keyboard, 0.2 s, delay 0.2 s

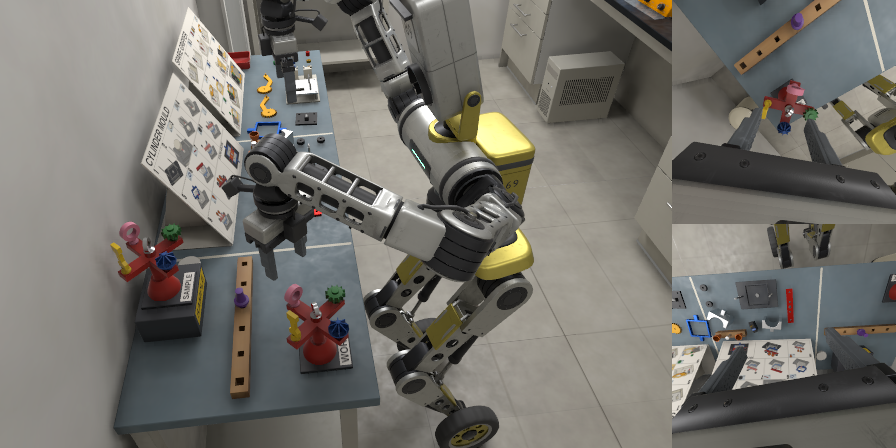R -133 553 1070, 0 100 0, 26 0 -97, 110. L -113 651 629, 0 100 0, 65 0 76, 60. Base. Camera 915, -3 67 74, 100 4 0

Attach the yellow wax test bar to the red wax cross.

esc
